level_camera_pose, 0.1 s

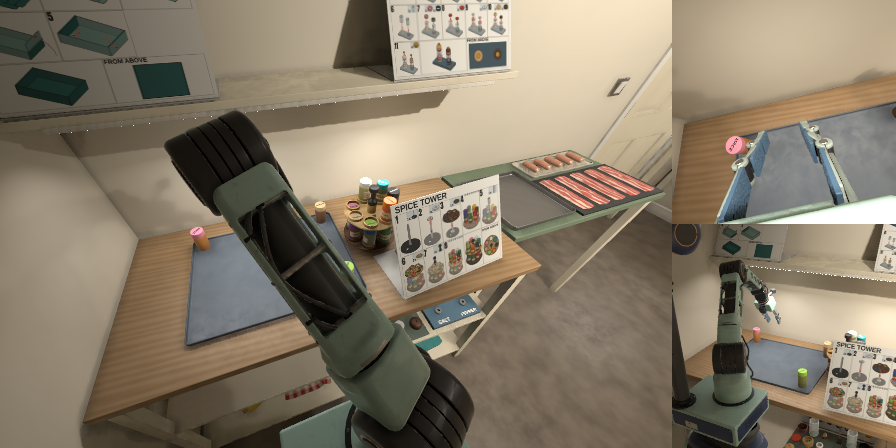R -357 535 664, -19 83 52, 94 -1 35, 54. Base. Head -20 43. Camera 1577, 0 68 73, 100 0 0
R411634416481583552594499535054 B500500500 E500500

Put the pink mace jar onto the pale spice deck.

R398637414482582554595500531054
